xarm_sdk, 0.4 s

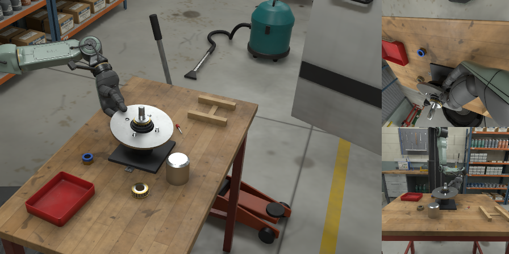R 566 -133 115, 56 -83 5, 2 -4 -100, 2, tips 20 44 148, 26 64 149, 5 65 148, -16 65 144. Base. Camera 681 -1312 898, 7 81 -58, 100 -6 4
arm.set_servo_cartesian([566.0, -133.4, 114.5, -87.3, -0.5, -146.2])
arm.set_gripper_position(13)
arm.move_thumb(19.5, 44.0, 147.8)
arm.move_index(26.4, 64.5, 148.9)
arm.move_middle(4.7, 65.3, 148.2)
arm.move_ring(-15.8, 65.3, 143.6)
base.move(0.0, 0.0, 0.0)

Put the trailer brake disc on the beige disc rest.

arm.set_servo_cartesian([565.6, -133.0, 135.2, -73.2, 0.2, -146.0])
arm.set_gripper_position(0)
arm.move_thumb(26.6, 90.5, 121.6)
arm.move_index(25.4, 35.8, 135.0)
arm.move_middle(6.1, 51.8, 141.6)
arm.move_ring(-15.8, 63.5, 143.7)
base.move(-0.1, 0.0, 0.0)
